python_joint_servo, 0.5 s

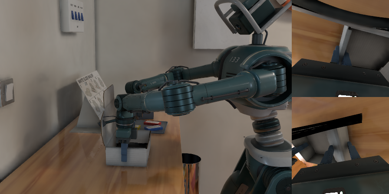R joints 73 38 -83 88 -89 68 -132, 506 -107 54, 1 38 -93, -2 -92 -38, 44. L joints 82 26 -98 82 -96 77 -124, 512 109 33, 1 -1 -100, -3 -100 1, 9. Torso joints 433. Base. Camera 387 1219 480, 4 -98 -19, -100 -5 1
right.servo_j([1.268, 0.655, -1.451, 1.534, -1.555, 1.193, -2.300])
right.gripper.move(0.044)
left.servo_j([1.432, 0.450, -1.705, 1.432, -1.679, 1.350, -2.170])
left.gripper.move(0.009)
torso.move(0.433)
base.move(0.000, 0.000, 0.000)

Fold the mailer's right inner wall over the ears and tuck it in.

right.servo_j([1.358, 0.472, -1.614, 1.450, -1.743, 1.399, -2.120])
right.gripper.move(0.000)
left.servo_j([1.430, 0.449, -1.702, 1.424, -1.670, 1.352, -2.176])
left.gripper.move(0.000)
